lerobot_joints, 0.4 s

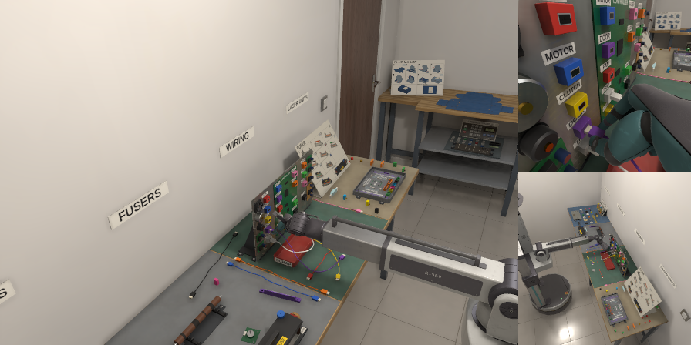R joints 10 91 183 -42 -54 109, 838 -234 972, 64 -4 -77, -3 -100 3, 0, tips 19 35 123, 16 61 122, 7 33 70, -8 28 64, -17 31 56. Torso joints 601. Base. Camera 373 1015 1964, 34 -81 -47, -93 -35 -6
{"j1.pos": 10.0, "j2.pos": 91.0, "j3.pos": 182.9, "j4.pos": -41.7, "j5.pos": -54.3, "j6.pos": 108.9, "grip.pos": 0, "thumb_x.pos": 19.0, "thumb_y.pos": 35.2, "thumb_z.pos": 122.8, "index_x.pos": 15.9, "index_y.pos": 61.1, "index_z.pos": 122.0, "middle_x.pos": 6.9, "middle_y.pos": 32.7, "middle_z.pos": 69.9, "ring_x.pos": -7.7, "ring_y.pos": 28.5, "ring_z.pos": 63.7, "little_x.pos": -17.2, "little_y.pos": 31.1, "little_z.pos": 56.2, "t1.pos": 601.4, "forward.pos": 0.0, "left.pos": 0.0, "turn_left.pos": 0.0}

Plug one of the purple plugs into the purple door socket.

{"j1.pos": 9.9, "j2.pos": 91.2, "j3.pos": 187.5, "j4.pos": -41.7, "j5.pos": -55.1, "j6.pos": 107.4, "grip.pos": 0, "thumb_x.pos": 18.4, "thumb_y.pos": 46.1, "thumb_z.pos": 118.8, "index_x.pos": 16.9, "index_y.pos": 53.1, "index_z.pos": 120.0, "middle_x.pos": 6.9, "middle_y.pos": 32.8, "middle_z.pos": 70.3, "ring_x.pos": -8.1, "ring_y.pos": 29.1, "ring_z.pos": 63.6, "little_x.pos": -16.9, "little_y.pos": 31.4, "little_z.pos": 57.0, "t1.pos": 601.4, "forward.pos": 0.0, "left.pos": 0.0, "turn_left.pos": 0.0}
